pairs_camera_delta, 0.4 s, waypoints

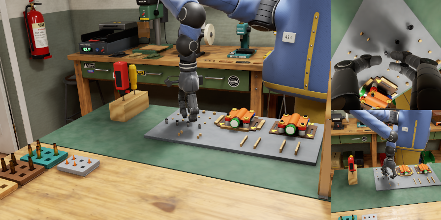R 88 30 1293, 6 94 34, -17 -32 93, 18, tips 0 -21 159, 15 19 160, -15 19 160. Camera 515, -6 -94 -34

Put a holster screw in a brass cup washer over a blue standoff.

position x=+1 y=+11 z=+4 rotation rx=-0.2 ry=-0.6 rz=+0.2 grip=-1 thumb thumb_x=+0 thumb_y=+0 thumb_z=+0 index index_x=+0 index_y=-1 index_z=+0 middle middle_x=+0 middle_y=-1 middle_z=+0
